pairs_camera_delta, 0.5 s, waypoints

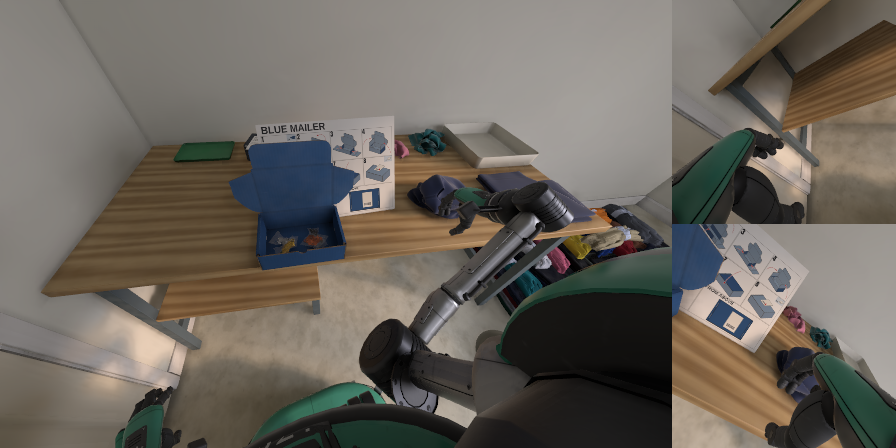R 289 -8 571, -6 54 84, -9 -84 54, 44, tips 15 17 124, 23 76 125, 7 77 126, -10 40 66, -22 39 59. L -370 440 507, -14 56 82, 56 73 -40, 77, tips 15 -13 124, 21 -106 124, 4 -106 126, -13 -107 121, -21 -38 54. Base. Head -20 42. Camera 1328, 3 -67 -74

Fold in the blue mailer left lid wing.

R: position x=+0 y=+0 z=-1 grip=+1 thumb thumb_x=+0 thumb_y=+0 thumb_z=+0 middle middle_x=-1 middle_y=+1 middle_z=+0 ring ring_x=+0 ring_y=+0 ring_z=+0 little little_x=+0 little_y=+0 little_z=+0 | L: position x=+0 y=+0 z=-1 rotation rx=+0.1 ry=+0.0 rz=+0.0 grip=+1 thumb thumb_x=+0 thumb_y=-1 thumb_z=+0 index index_x=-1 index_y=+0 index_z=+0 middle middle_x=-1 middle_y=+0 middle_z=+0 ring ring_x=+0 ring_y=+0 ring_z=+1 little little_x=+0 little_y=+0 little_z=+0 | base forward=+16 left=-11 turn_left=-8.8
